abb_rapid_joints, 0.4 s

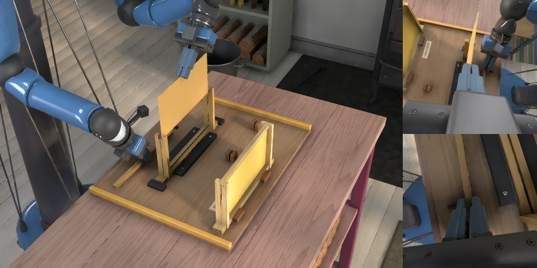R joints 8 -16 100 34 -82 91, 351 -129 39, 12 54 -84, 98 -22 0, 10. L joints -15 12 108 47 -105 -63, 450 -49 279, -9 -70 -70, -99 13 0, 1. Torso joints 773. Base. Camera 972 -1152 1028, -31 72 -62, 93 37 -3
T_ROB_R: MoveAbsJ [7.6,-16.1,99.6,33.6,-81.7,90.5], vmax, fine, tool0;
T_ROB_R: g_MoveTo 9.7;
T_ROB_L: MoveAbsJ [-15.5,11.9,108.1,46.9,-105.3,-62.8], vmax, fine, tool0;
T_ROB_L: g_MoveTo 0.8;
Set_torso [772.8];
Set_base [0.0,0.0,0.0];

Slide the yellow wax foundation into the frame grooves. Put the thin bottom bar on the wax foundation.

T_ROB_R: g_MoveTo 0.0;
T_ROB_L: MoveAbsJ [-15.5,11.5,107.4,46.7,-104.6,-63.6], vmax, fine, tool0;
T_ROB_L: g_MoveTo 0.0;
